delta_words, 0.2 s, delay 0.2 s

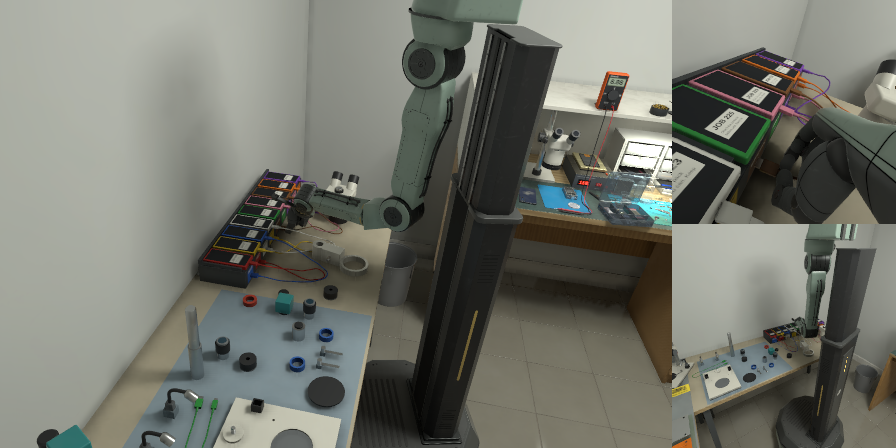R -108 967 1546, -32 95 6, 20 0 98, 0, tips 22 47 129, 25 64 132, 9 53 78, -13 51 70. Base. Camera 1745, 3 52 86, 100 -6 0

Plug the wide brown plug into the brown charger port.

R left 2 open 1t502510494i502490493m500501498r500501498 B500500500
